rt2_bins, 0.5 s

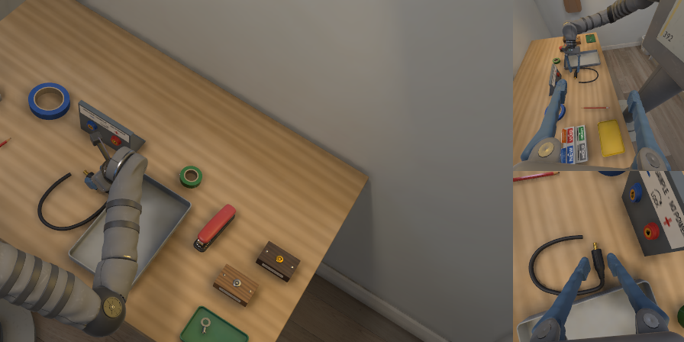R 458 -309 52, 17 45 -88, 96 -26 6, 36. L 365 87 368, -19 -81 -55, -93 33 -17, 124. Camera -179 -781 1508, 52 7 -85, 43 -88 19

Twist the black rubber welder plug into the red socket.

0 130 133 108 134 128 134 189 128 128 128 128 128 128 0
